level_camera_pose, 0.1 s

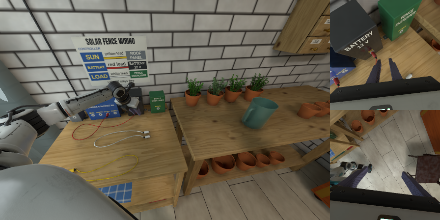R 558 231 -96, 0 100 0, 87 0 -50, 128. L -187 465 571, 14 89 44, 95 1 -32, 29. Base. Head 30 38. Camera 1353, 0 61 79, 100 0 0
R640558226500600500587500450128 L453616393514589544595501468029 B500500500 E500500

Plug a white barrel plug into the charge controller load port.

L455617390521589541589500454029 E499500
